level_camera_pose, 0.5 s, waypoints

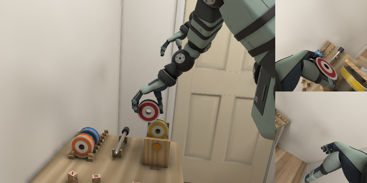R 172 60 992, 0 100 0, -93 0 36, 81, tips 13 -10 103, 18 89 104, 3 90 105, -11 90 102. L 48 228 647, 0 100 1, 99 1 -13, 73, tips 13 6 104, 18 -79 105, 3 -80 105, -10 -73 102. Base. Camera 1186, 1 25 97, 100 -5 0
R543515498500600500407500536081t500500500i500500500m500500500r500500500 L512557412500600501599501487073t500500500i500500500m500500500r500500500 B500500500

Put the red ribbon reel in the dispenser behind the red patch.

L522569407500600501599501487058t500486502i500510501m500506500
